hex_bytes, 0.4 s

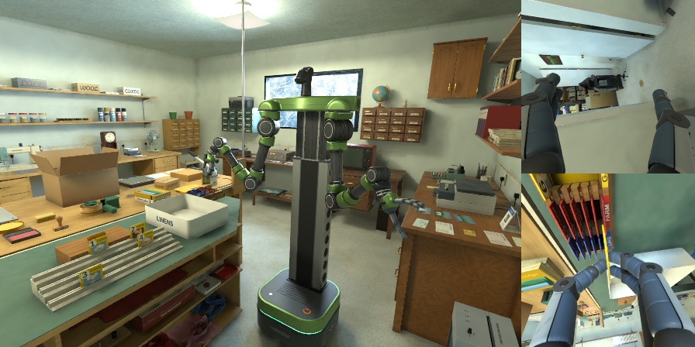R -357 405 1765, -13 91 -39, 83 -11 -54, 0, tips 0 -8 145, 12 7 146, -12 7 146. L 572 391 964, 30 31 -90, -10 95 29, 126, tips 0 75 145, 12 -74 147, -12 -74 147. Base. Camera 587, 0 22 98, 100 -1 0

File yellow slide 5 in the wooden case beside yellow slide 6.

BA36116E07FF7B47F2FFF8008008008008008008008008008037FF7FD800800800000800800800800800800800800800800800800
